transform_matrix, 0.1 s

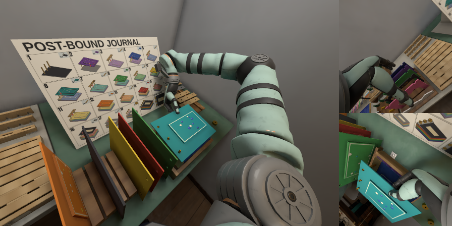R 393 -350 109, -96 28 -8, 12 14 -98, 0, tips 14 36 104, 17 47 106, 4 45 105. L 430 270 233, 0 0 -100, -100 0 0, 81, tips 13 10 103, 18 -89 104, 3 -90 105. Base. Head -44 32. Camera 223 -63 411, 41 -59 -69, -66 -72 22
right matrix: 0.259 0.123 -0.958 0.393 0.952 0.135 0.275 -0.350 0.163 -0.983 -0.082 0.109; gripper: 0.000; thumb: 0.014 0.036 0.104; index: 0.017 0.047 0.106; middle: 0.004 0.045 0.105
left matrix: 0.000 -1.000 -0.001 0.430 -1.000 0.000 -0.002 0.270 0.002 0.001 -1.000 0.233; gripper: 0.081; thumb: 0.013 0.010 0.103; index: 0.018 -0.089 0.104; middle: 0.003 -0.090 0.105
base: 0.000 0.000 0.000
head: -0.772 0.550

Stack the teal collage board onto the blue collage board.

right matrix: 0.259 0.123 -0.958 0.393 0.952 0.135 0.275 -0.350 0.163 -0.983 -0.082 0.103; thumb: 0.017 0.058 0.093; index: 0.017 0.033 0.100; middle: 0.004 0.039 0.101
